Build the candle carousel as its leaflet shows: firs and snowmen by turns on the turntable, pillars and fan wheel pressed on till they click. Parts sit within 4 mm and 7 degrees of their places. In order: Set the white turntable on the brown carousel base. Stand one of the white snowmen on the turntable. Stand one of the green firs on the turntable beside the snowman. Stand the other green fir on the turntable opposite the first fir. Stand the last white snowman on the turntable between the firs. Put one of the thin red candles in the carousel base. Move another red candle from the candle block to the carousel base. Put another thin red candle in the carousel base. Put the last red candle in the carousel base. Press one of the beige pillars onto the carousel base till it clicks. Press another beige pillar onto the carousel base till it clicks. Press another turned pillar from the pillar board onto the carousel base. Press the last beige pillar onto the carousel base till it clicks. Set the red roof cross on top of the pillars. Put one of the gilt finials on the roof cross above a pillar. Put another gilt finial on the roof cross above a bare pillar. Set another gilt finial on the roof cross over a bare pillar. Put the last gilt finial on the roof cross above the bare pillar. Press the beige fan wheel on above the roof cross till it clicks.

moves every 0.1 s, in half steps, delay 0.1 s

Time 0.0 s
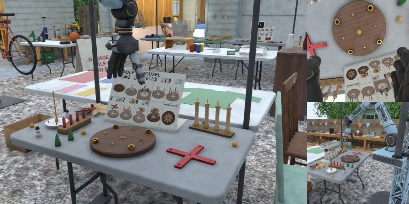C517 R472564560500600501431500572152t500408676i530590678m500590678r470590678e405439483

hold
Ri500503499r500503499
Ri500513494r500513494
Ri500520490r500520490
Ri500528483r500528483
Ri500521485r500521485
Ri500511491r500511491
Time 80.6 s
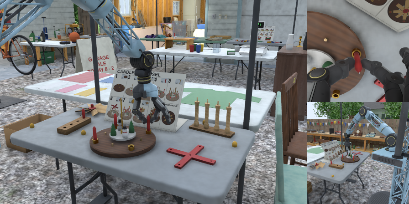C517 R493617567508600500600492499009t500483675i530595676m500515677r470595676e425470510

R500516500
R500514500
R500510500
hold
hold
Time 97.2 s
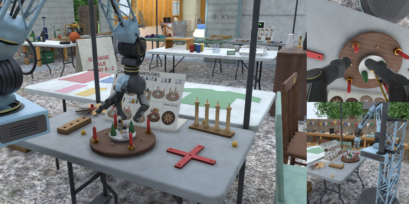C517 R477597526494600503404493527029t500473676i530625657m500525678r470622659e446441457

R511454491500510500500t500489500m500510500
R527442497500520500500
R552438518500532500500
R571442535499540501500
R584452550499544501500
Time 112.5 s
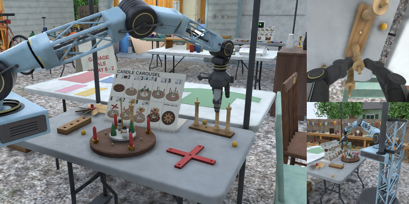C517 R576607581502600506534493594016t500479675i530624658m500518678r470624657e487503511

Rt500527488i500492506m500462479r500492506
Ri500491507r500492506
Ri500493505r500492506
Ri500497502r500492505
Rr500492505
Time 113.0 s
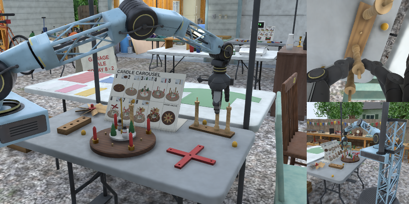C517 R576608581502600506534493594010t500482674i530609669m500515676r470613666e487503511

Ri500501499r500492505
Rr500492505
Rr500492504
R500500500r500491504
R500490500
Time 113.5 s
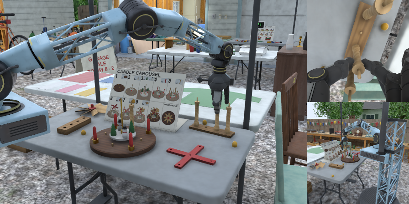C517 R576608581502600507534493594010t500482674i530603673m500515676r470601673e487503511

R500474500
R493448499
R480432498
R457422493
R437420491e463404466
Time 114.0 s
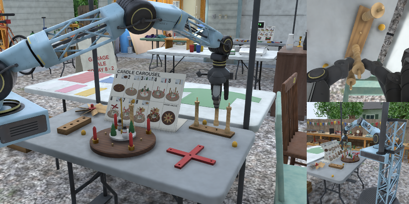C517 R574599581502600507534493594010t500482674i530603674m500516676r470595676e485497510

R420420489e456398462
R413428488500498500500
R405438489
R403442487
R400446487
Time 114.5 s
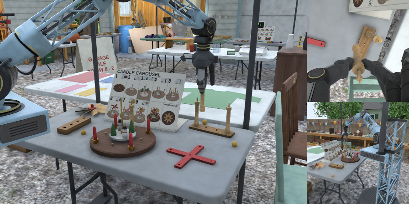C517 R552579578504600507533492594010t500482674i530603674m500516676r470595676e469465500

R398450488499498504500
R395454488
R396460486499498501500
R395464485499498501500
R390466486
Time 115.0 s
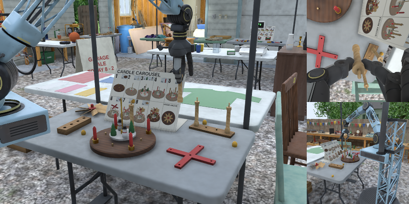C517 R525567574503600507532493595010t500482674i530603674m500516676r470595676e450446493

R390470486500498503500
R390476486e432452476
R390482486499498501500
R390488486
R388492487500498503500
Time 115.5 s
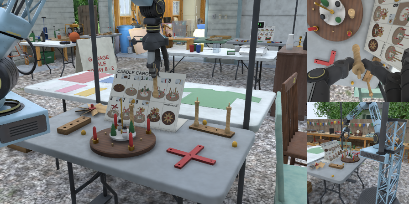C517 R496561571503600506530493595010t500482674i530603674m500516676r470595676e430433488

R388500487500498503500
R389510485499498501500
R390520486499498501500
R395532488
R402544486500498503500
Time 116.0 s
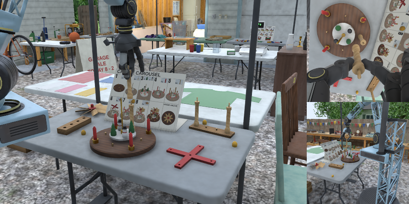C517 R467564567503600506529493596010t500482674i530603674m500516676r470595676e412425486

R410560488
R420574489499498501500
R437590491
R454596494
R470590497
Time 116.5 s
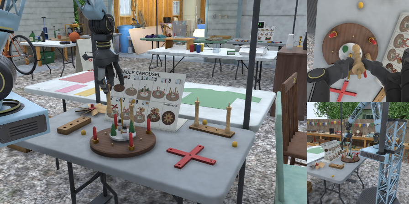C517 R448580565502600506528494596010t500482674i530603674m500516676r470595676e413426490

R483576498
R493556499e538524532
R497538497
R499518499
hold
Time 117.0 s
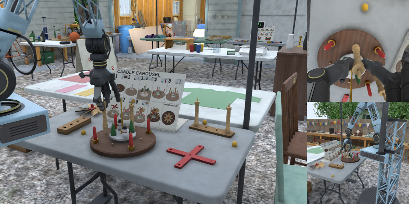C517 R443599564502600506528494596010t500482674i530603674m500516676r470595676e424433501

R500500500
hold
hold
hold
R500506500501500501500
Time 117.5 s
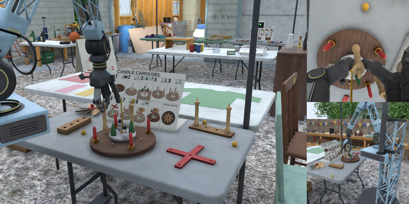C517 R443599564502600506528494596010t500482674i530603674m500516676r470595676e424433501

R501512499
R501512499501500501500
R500510500
R500510500
R500510500
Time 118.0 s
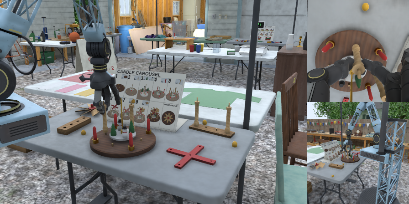C517 R443602564501600507528493596010t500482674i530603674m500516676r470595676e426434502

R500510500
R499512499
R500514500
R500514500
R500514500
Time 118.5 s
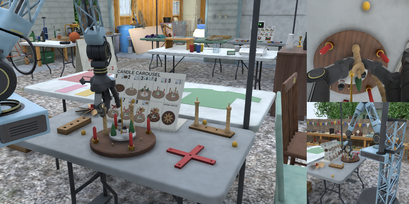C517 R443605564501600507528493596010t500482674i530603674m500516676r470595676e427435504

R500516500
R500516500
R500512500
R500506500
R500500500
R500496500
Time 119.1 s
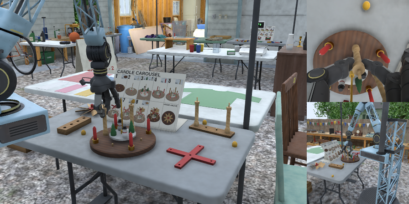C517 R443606564501600507528493596010t500482674i530603674m500516676r470595676e427436505

R500492500
R500492500
R500492500
hold
hold
R499498501t500519492i500504497m500471486
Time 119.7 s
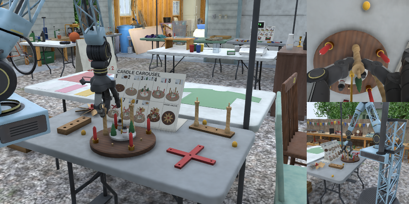C517 R443605564501600507528493596011t500481675i530603674m500515676r470595676e427435505

R499502501t500507497i500502499m500490496
Rt500499500i500501500m500501500
R500500500
hold
Rt500500499i500499500m500500499
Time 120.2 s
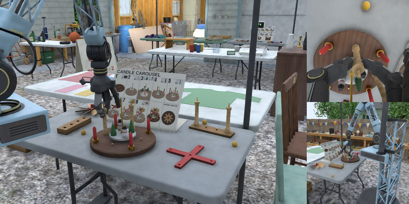C517 R443605564501600507528493596015t500479675i530602674m500517677r470595676e427436505

R500500500t500497500i500504498m500503500r500505498
Rt500492500i500511493m500509500r500513494
R500498500t500487500i500515490m500513501r500517491
R500494500t500487500i500510493m500513501r500516490
R500486500t500489501i500507495m500511501r500515489
R501474499i500506495r500512491
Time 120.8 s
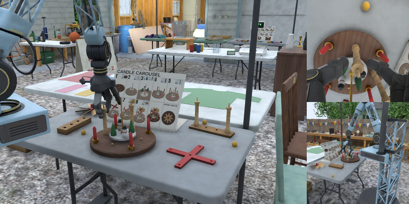C517 R443604564501600507528493596044t500465675i530616664m500532678r470616664e427435504

R501454499i500508493r500509493
R500436500i500508493
R504418501500496500500i500505496
R513410504500490500500i500505496
R540416512500474500500i500503498
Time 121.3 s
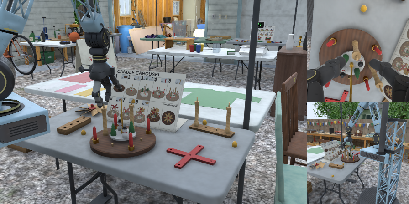C517 R444589564502600507526493596050t500462676i530623659m500536678r470625657e419429495

R569430522500456503500
R593450528500442503500
R600466530499436501500e580530481
R602480531500434500500e593538487
R605488531500434500500e596544490
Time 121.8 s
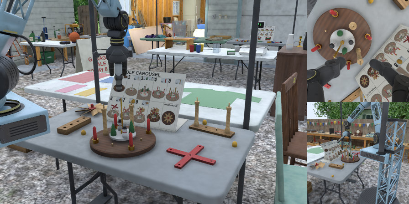C517 R466573571498600507475493596050t500462676i530624657m500536678r470625657e429432485

R603492529500436500500
R600496530500436500500
R599500531501436499500
R601504532501434499500
R601506532501434499500
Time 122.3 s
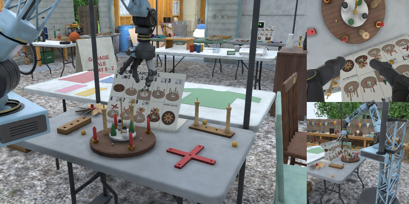C517 R490572578494600505429492570050t500462676i530625657m500536678r470625657e449444484

R599508531501436499500
R600512530501436499500
R599514531501436499500
R599516531500436497500e568588527
R598518533500436497500e561590534
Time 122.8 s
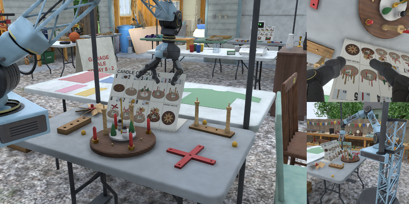C517 R516575585492600501402492517050t500462676i530625657m500536678r470625657e470464488

R598522532501434499500
R598528533501434499500
R598534532500436497500
R593538531500438497500
R578542528500448497500
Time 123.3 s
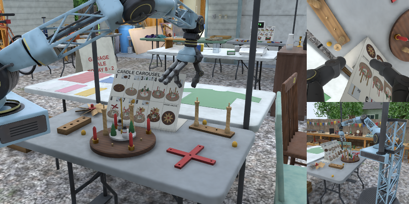C517 R545582594492600496412491454050t500462676i530625657m500536678r470625657e486494503

R562542521501460496500
R537536515501474496500
R519528509501486496500
R506516505
hold
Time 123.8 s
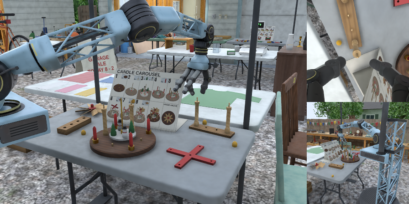C517 R554591597494600495424492435050t500462676i530625657m500536678r470625657e488505510

hold
hold
R497508500t500504500m500497500
R496520499t500508500m500493500
R496540499t500511500m500490500
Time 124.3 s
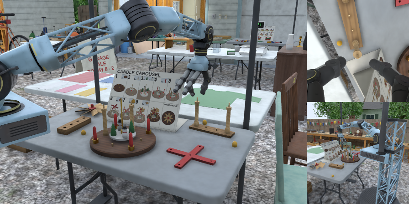C517 R554593597495600495424493436045t500465676i530625657m500533678r470625657e488505510

R497552500t500512500m500489500
R497560500t500512500m500489500e511530497
R499556501t500512500m500489500
R499544499t500504499i500499501m500495499
R500530500t500511495i500495504m500482493r500497502
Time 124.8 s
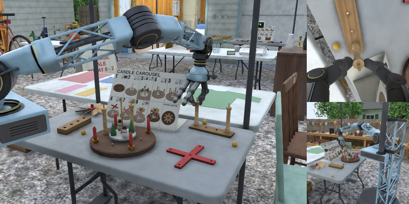C517 R553606597495600495424493436019t500479677i530625657m500521679r470625657e490511510

R500514500t500520490i500493506m500469484r500494505
Rt500524488i500492506m500464480r500493506
Ri500492506r500492506
R500502500t500524489i500492506m500464481r500492506
Ri500492505r500492506
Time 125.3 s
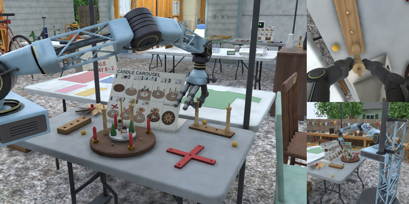C517 R553608597495600495424493436010t500482674i530613666m500516676r470614666e490513510

Ri500492505r500492505
Ri500492505m500464480r500492505
Ri500492505r500493504
Ri500492504r500493504
R499500499i500492504r500494503
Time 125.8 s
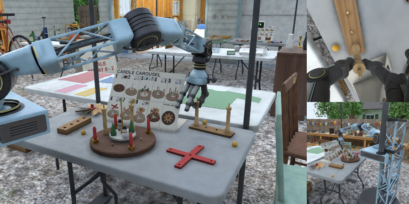C517 R553608597495600495424493436010t500483674i530602673m500516676r470604672e490513510

R499488499
R497474497i500496502r500496502
R484456488500502500500
R466448475500504500500r500496501
R443450456500506500500
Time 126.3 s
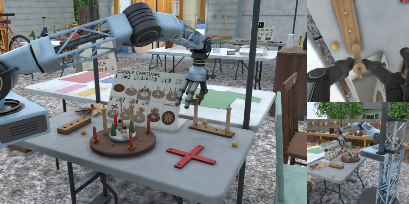C517 R550601594495600495423493437010t500483674i530595676m500516676r470596676e489505505

R424458441500506500500e491418415
R413466432500506503500
R411472432500506503500
R409478430500508503500
R408480432500508503500
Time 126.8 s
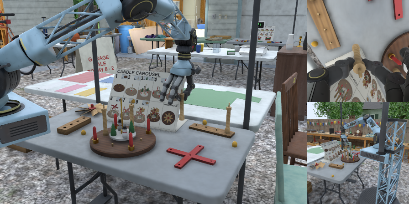C517 R531593580496600496420494441010t500483674i530595676m500516676r470595676e486487488

R409484430500508503500e467434432
R409488430499508504500e465440435
R408492429499506504500e461442439
R408496429500506503500e456444444
R409504430500508503500e457448450
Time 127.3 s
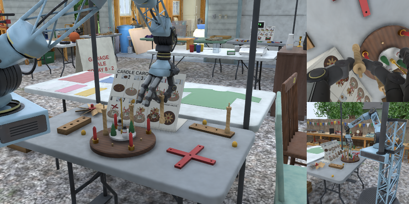C517 R507590561495600496416494447009t500483674i530595676m500516676r470595676e476468470

R412512433499508504500e460456458
R424522444499506504500e470470470
R439530455499504501500e482482481
R463534472e497498492
R482530487e506508500
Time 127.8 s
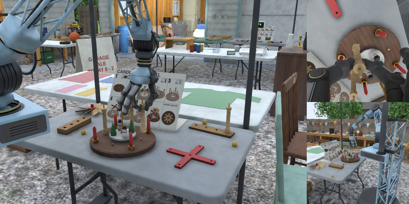C517 R487597546495600496413494451009t500483674i530595676m500516676r470595676e466457461

R493518496500502503500e507508501
hold
hold
hold
R502506504
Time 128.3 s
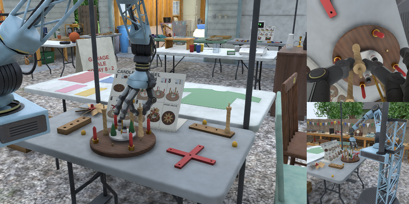C517 R486599546493600497413493452009t500484674i530595676m500516676r470595676e467458461

R502510504
R502512504499500499500
R501510501
R499508501
R500508500
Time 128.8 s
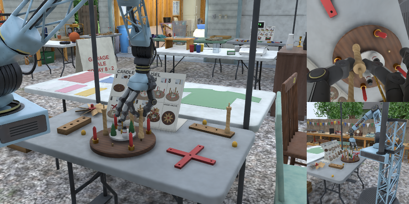C517 R486602546494600496412493452009t500484674i530595676m500516676r470595676e468460463

R500506500
R500506500
R499510499
R499514499
R500514500
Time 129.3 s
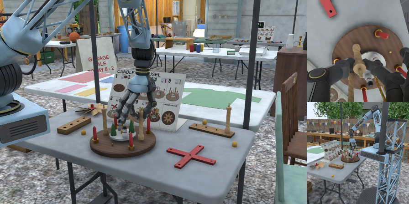C517 R486604546494600496412493452009t500484674i530595676m500516676r470595676e469461464

R500514500
R500514500
R500516500
R500516500t500521490m500463479r500500501
hold
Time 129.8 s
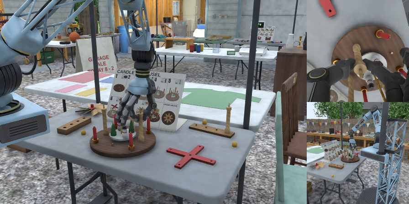C517 R486606546494600496412493452008t500485673i530595676m500516676r470595676e470462464

R499508499
R500502500
R500496500
R500492500
R500492500t500523489m500463480
hold
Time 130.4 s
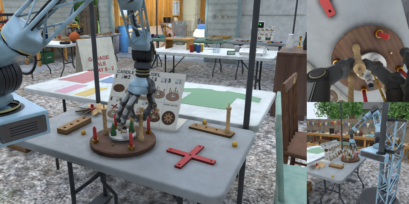C517 R486605546494600496412493452010t500484674i530595676m500517677r470595677e470461464

hold
R500498500t500512495m500480491
R500502500t500500499m500499500
Rt500499500m500500499
Rm500500499
Rt500499500
R500500500m500499500
Rt500495500i500502499m500503500r500502499
Rt500488501i500515492m500509501r500515491
R500498500t500486501i500520489m500515501r500521488
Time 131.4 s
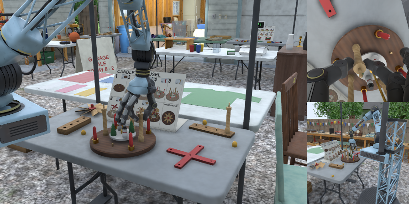C517 R486605546494600496412493452023t500477675i530599674m500523677r470599675e470461464

R500494500t500486501i500520488m500514501r500522486
R500486500t500490500i500515489m500509500r500515489
R500474500t500494500i500510492
R500454500m500501500r500505496
R503436500i500505496r500505496
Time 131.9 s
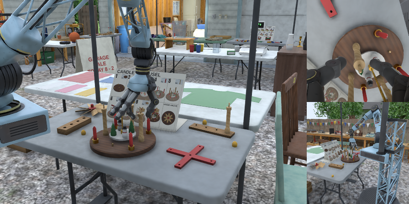C517 R486601546494600496412493452050t500463675i530621660m500536678r470619662e468460463

R513422504500506500500t500499500r500505496e472472477
R531422507500516500500e477478481
R562440516500534503500
R590462523500548503500i500502498
R606480529499556501500
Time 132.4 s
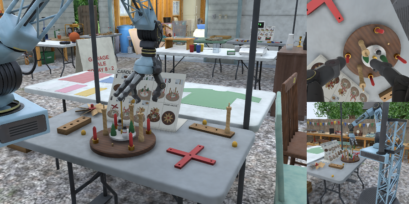C517 R495583549493600497406493468051t500462675i530623658m500536678r470625657e462453459

R609486529499558499500
R607488528500558497500
R610492528500558497500
R610496528501558499500
R609498529500558497500e536544541
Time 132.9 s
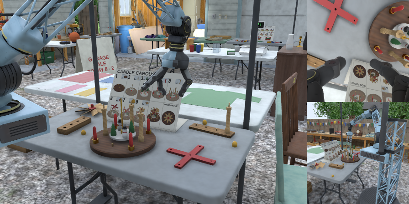C517 R526580557492600502403492524051t500462675i530623659m500536678r470625657e471463471

R607500528500558497500
R607502528500558497500
R609504529500558497500
R609506529500558497500
R609510529500558497500
